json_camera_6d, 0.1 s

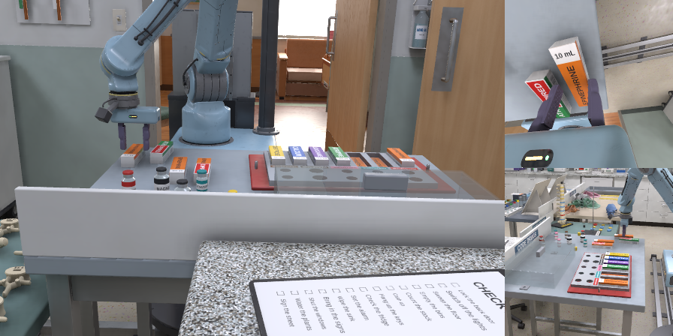R -292 -55 1117, -3 95 30, -100 -3 0, 41. Base. Camera 1189, 3 -95 -30
{"arm": {"position": [-0.292, -0.055, 1.117], "rotation": [-0.009, 0.297, -0.955, -0.999, -0.032, -0.001], "gripper": 0.041}, "base": [0.000, 0.000, 0.000]}

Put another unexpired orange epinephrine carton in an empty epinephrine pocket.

{"arm": {"position": [-0.292, -0.044, 1.120], "rotation": [-0.010, 0.297, -0.955, -0.999, -0.032, 0.000], "gripper": 0.041}, "base": [0.000, 0.000, 0.000]}
